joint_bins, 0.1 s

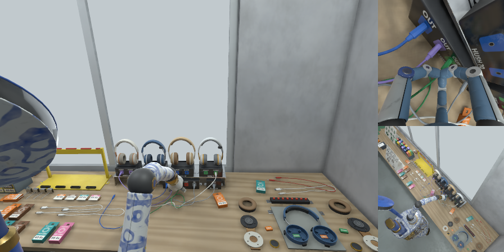R joints 7 28 1 97 -5 16 65, 688 -81 36, 62 -10 -78, 27 -91 33, 0, tips 0 -9 133, 6 2 131, -5 6 135. Torso joints 325. Base. Camera -312 -239 784, 94 8 -33, 7 -100 -4

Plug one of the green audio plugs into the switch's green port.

126 120 128 135 129 130 129 29 128 124 129 132 130 130 123 131 130 128 128 128 128
